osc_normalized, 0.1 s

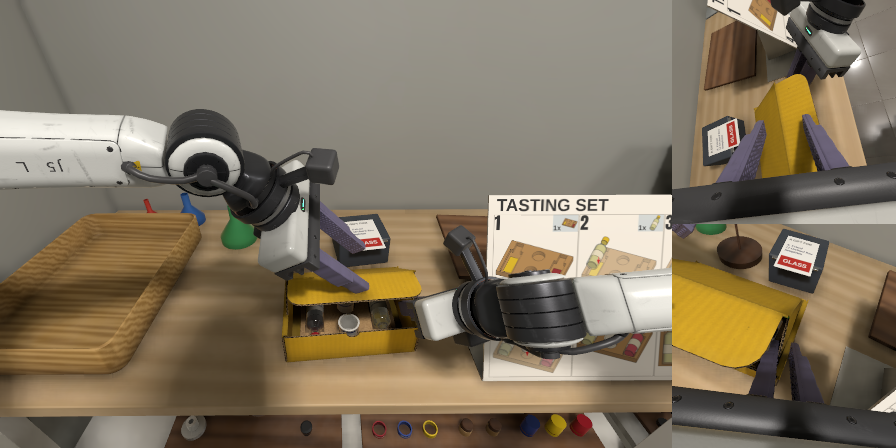R 527 -125 82, 65 24 -72, 34 -94 0, 16. L 502 -23 197, 30 -56 -77, -94 -4 -34, 54. Base. Camera 158 2 499, 83 1 -56, 1 -100 0

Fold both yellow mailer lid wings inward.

[0.000, 0.000, 0.000, 0.000, 0.000, 0.000, 0.75, 0.029, -0.026, 0.040, 0.000, -0.006, 0.030, 0.15, 0.000, 0.000, 0.000]
